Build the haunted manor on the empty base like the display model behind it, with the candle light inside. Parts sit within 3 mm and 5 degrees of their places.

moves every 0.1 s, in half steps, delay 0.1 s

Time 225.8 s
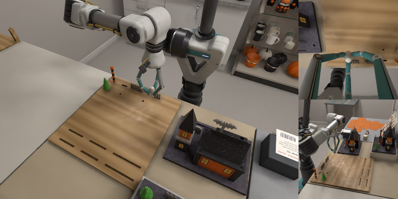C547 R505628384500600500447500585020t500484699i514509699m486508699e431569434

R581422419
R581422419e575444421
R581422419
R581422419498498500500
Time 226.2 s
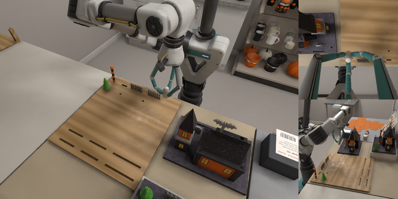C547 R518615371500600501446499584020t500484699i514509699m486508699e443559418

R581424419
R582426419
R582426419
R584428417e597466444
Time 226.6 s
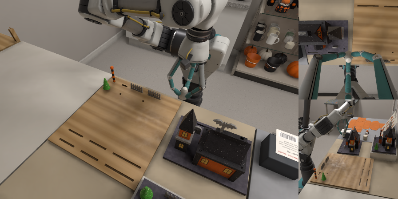C547 R531603357499600500446499584020t500484699i514509699m486508699e458551406

R583430415
R585436414498498500500
R587440414
R589450411
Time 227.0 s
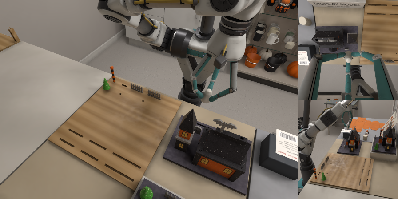C547 R545591343499600500445499584020t500484699i514509699m486508699e476545396

R590460409
R592484408
R589510411498498500500
R572550428
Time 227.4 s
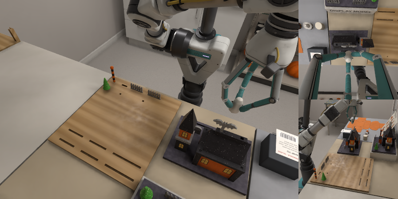C547 R559586328499600500445499583020t500484699i514509699m486508699e498545387

R551578448
R528584472498500499500
R512570489
R504542499
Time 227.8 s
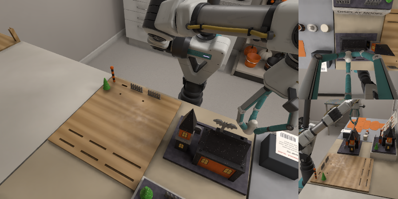C547 R568596319499600500444499583020t500484699i514509699m486508699e509551380

R502520501
hold
hold
Rt500510497i488491495m515492494
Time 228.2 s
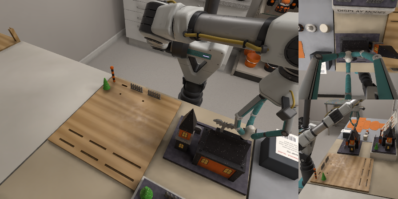C547 R568602318500600500444500583020t500484699i514509699m486508699e507553379

hold
hold
R501498504
hold
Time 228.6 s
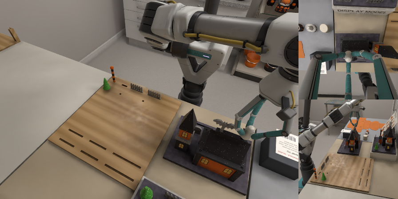C547 R568602318500600500444500583020t500484699i515508699m487509699e507553379

Ri486492495m513492495
hold
hold
R503500505498498500500
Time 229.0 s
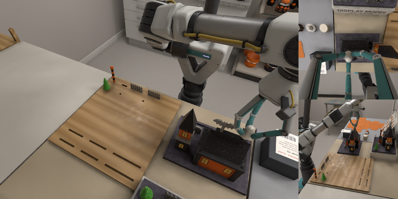C547 R568602319500600500444500583020t500484699i515508699m487509699e506553379

R504502509494496501500e493490506
R504506509492494502500
R502508508i486493495m513491495
R503510503
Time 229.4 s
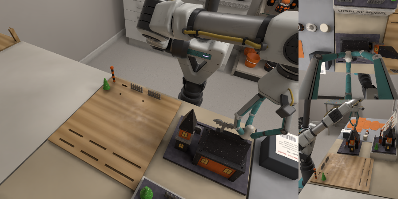C547 R568602319499600497443502582020t500484699i515508699m487509699e505552381

R502512501
R502512501
R502512501
R502514501
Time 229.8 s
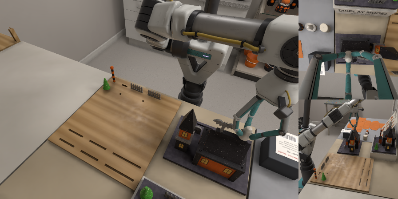C547 R568605320499600496442503581020t500484699i515508699m486508699e504552381

R502514501
hold
hold
hold
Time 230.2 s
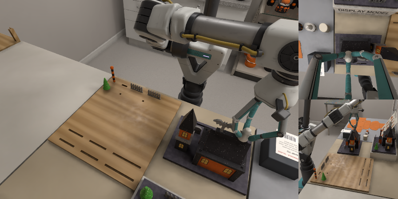C547 R568606320499600496442503581020t500484699i515508699m486508699e503553380

R502498501
hold
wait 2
Rt500509497i487493495m511492495
R502500501t500504499i494497498m505496498
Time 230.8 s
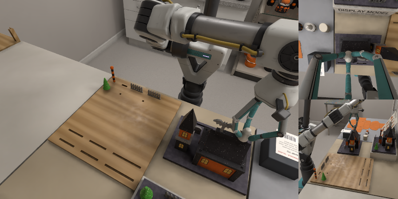C547 R568606319499600496442503581020t500484699i515508699m486508699e503553380

Rt500499500i501500500m500501500
Ri501501500m499501500
Rt500499500i501501500m499501500
Rt500498500i502501500m498501500
Rt500496500i503502500m497502500
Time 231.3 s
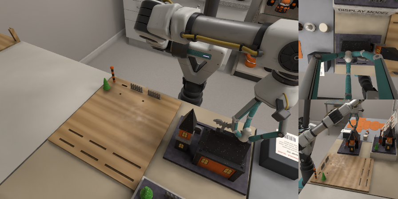C547 R568606319499600496442503581024t500482699i516509699m485509699e503553380

Rt500495500i503502500m496502500
hold
hold
hold
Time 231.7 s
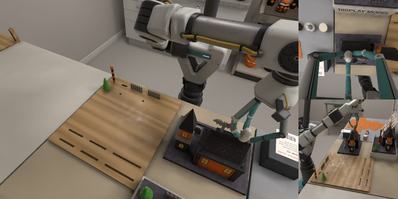C547 R568607319499600496442503581032t500477699i520511699m481511699e503553380

hold
hold
hold
R502484501
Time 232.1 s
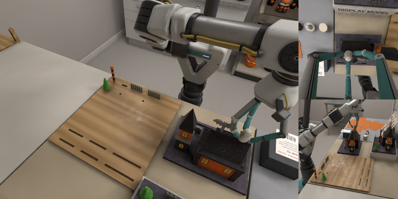C547 R568607319499600496442503581033t500477699i520511699m480511699e503553380

R500468502
R502446501
R503436503
R503448503
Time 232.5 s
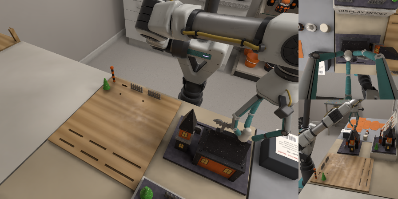C547 R568603319499600496442503581033t500477699i520511699m480511699e505552381

hold
hold
hold
hold
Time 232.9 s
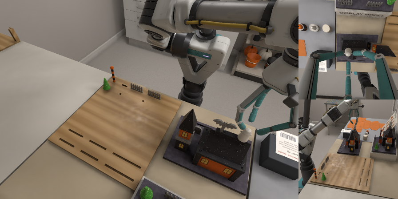C547 R568596320499600496442503581033t500477699i520511699m480511699e507550382

R502498501
hold
R502490501
R502478501
R502460501
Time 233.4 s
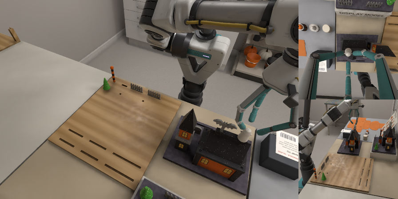C547 R568596320499600496442503581033t500477699i520511699m480511699e507550382

R502446501
R502442501
R502446501
R502460501
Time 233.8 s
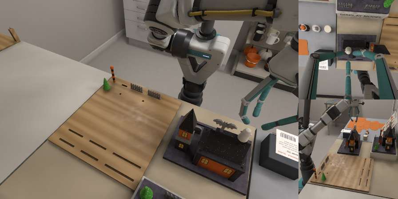C547 R568589319499600496442503581033t500477699i520511699m480511699e511548383

R503478503
hold
hold
hold
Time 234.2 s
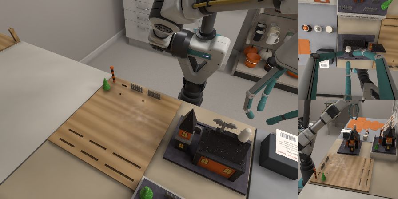C547 R568584320499600496442503581033t500477699i520511699m480511699e514547384

R500498502
R496496501
R485494498501498496500
R465492492501496489500
R439490487503496481500
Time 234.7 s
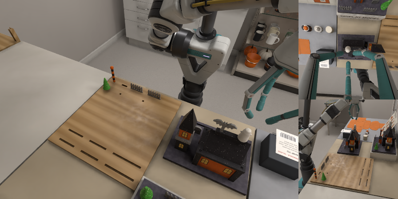C547 R567583319500600496442503581033t500477699i520511699m480511699e513547384

R413490483505494472500
R390490481504494466500
R366494478503492462500e369552496
R347502481502494458500e356566502
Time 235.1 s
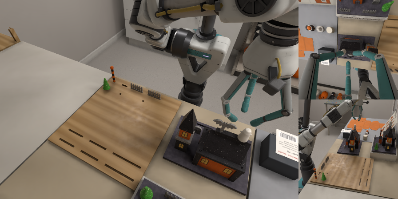C547 R553582316516599499440511579033t500477699i520511699m480511699e499550383

R331512484499494457500e352578509
R318524489497498457500e350590520
R316532498496500460500
R318540505494502462500
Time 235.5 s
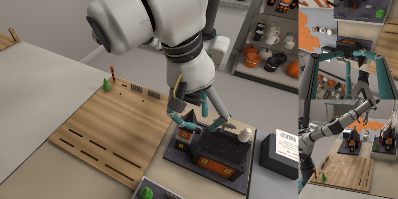C547 R527584313540592499442526577033t500477699i520511699m480511699e474561385

R326546514492504467500
R341548518491504471500
R361546523492506477500e413578549
R388540522494506483500
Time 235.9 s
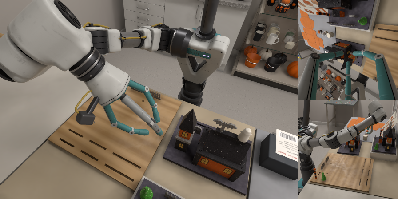C547 R498591314557582494450540577033t500477699i520511699m480511699e452576393

R414532520495504489500
R446520516496502493500
R474510511
hold
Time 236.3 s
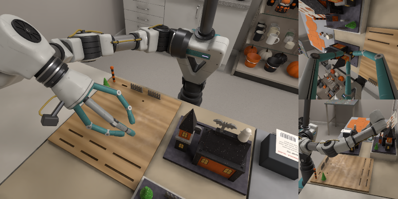C547 R484596317563577491455546577033t500477699i520511699m480511699e442585400

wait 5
R504496501
hold
hold
R504498501
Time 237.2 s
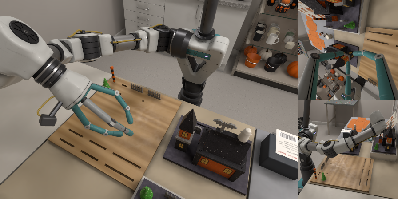C547 R484596317563577491455546577033t500477699i520511699m480511699e442586401

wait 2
R503498503
R491496506500502500500
R465494517499504502500
R431490530497508505500e476492537
R395486550495510505500e464484563
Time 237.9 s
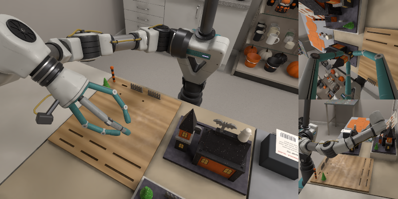C547 R480596318562577490456546577033t500477699i520511699m480511699e441586402

R363484570493512506500e455480584
R338482593491514506500e450480602
R323482616491516506500e449484616
R316484636491518504500e450486626
